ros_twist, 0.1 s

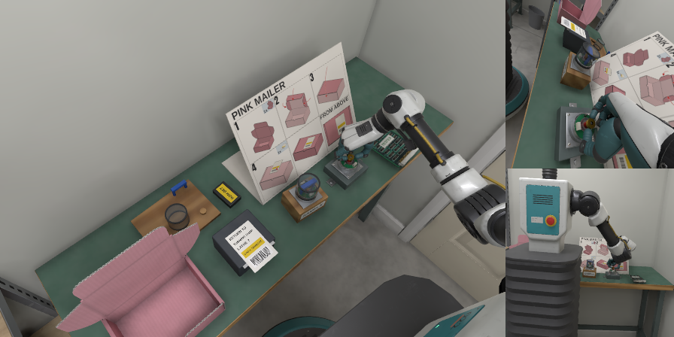R 457 -371 886, 0 -1 -100, 43 90 -1, 10, tips 18 29 106, 18 65 108, 6 43 74, -10 40 66, -21 39 60. Base. Camera 148 205 1738, 44 -32 -84, -57 -82 1

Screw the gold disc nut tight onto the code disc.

twist: {linear: {x: -0.002, y: 0.008, z: 0.004}, angular: {x: 0.03, y: -0.04, z: 1.77}}
gripper: {position: 0.004}
thumb: {thumb_x: 0.000, thumb_y: 0.000, thumb_z: 0.000}
index: {index_x: 0.000, index_y: -0.010, index_z: 0.000}
middle: {middle_x: 0.000, middle_y: 0.000, middle_z: 0.000}
ring: {ring_x: 0.000, ring_y: 0.000, ring_z: 0.000}
little: {little_x: 0.000, little_y: 0.000, little_z: 0.000}
cmd_vel: {linear: {x: 0.000, y: 0.000}, angular: {z: 0.00}}
